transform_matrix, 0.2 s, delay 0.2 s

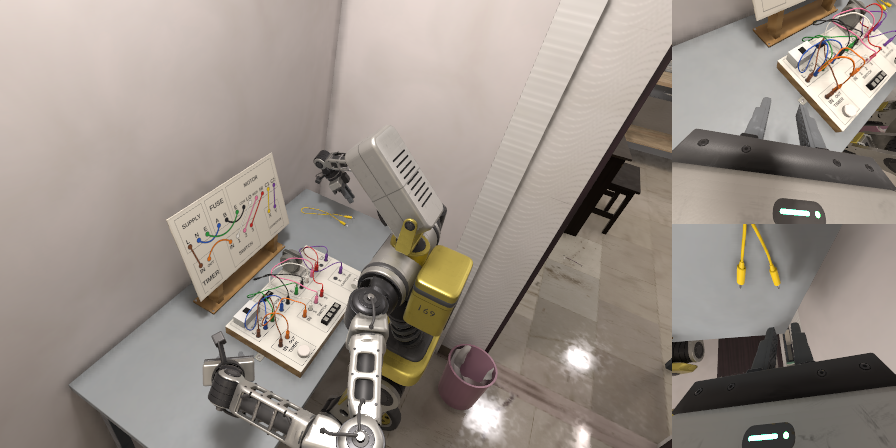R 424 -487 948, -62 -23 -76, 35 -94 0, 21. L 309 397 1018, 48 -58 -66, -77 -64 0, 36. Base. Camera -110 828 1960, 31 -71 -63, -86 -49 12
right matrix: 0.707 0.349 -0.615 0.424 0.266 -0.937 -0.226 -0.487 -0.655 -0.004 -0.755 0.948; gripper: 0.021
left matrix: 0.418 -0.770 0.482 0.309 -0.508 -0.638 -0.579 0.397 0.753 -0.003 -0.657 1.018; gripper: 0.036
base: 0.000 0.000 0.000

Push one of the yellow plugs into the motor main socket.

right matrix: 0.714 0.357 -0.602 0.426 0.273 -0.934 -0.231 -0.487 -0.645 0.000 -0.764 0.888
left matrix: 0.418 -0.770 0.482 0.309 -0.508 -0.638 -0.579 0.397 0.753 -0.003 -0.658 1.018
